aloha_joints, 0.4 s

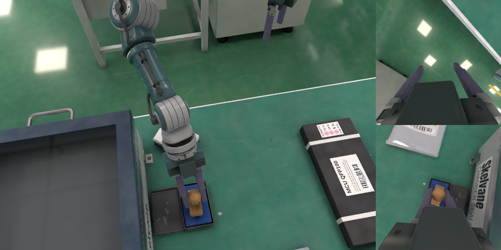R joints 10 49 -2 52 47 -44 10, 338 -559 71, 41 -29 -87, -58 -82 0, 29. L joints 44 9 -78 99 45 -98 81, 241 -4 112, 0 0 -100, 0 -100 0, 80. Torso joints 678. Camera 473 -721 753, -33 39 -86, 81 58 -5
[0.762, 0.159, -1.363, 1.724, 0.783, -1.710, 1.420, 1.00, 0.170, 0.861, -0.041, 0.905, 0.814, -0.766, 0.179, 0.37, 0.678]

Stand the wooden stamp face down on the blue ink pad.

[0.761, 0.160, -1.363, 1.725, 0.784, -1.710, 1.421, 1.00, 0.191, 0.841, -0.051, 0.854, 0.816, -0.734, 0.148, 0.70, 0.678]
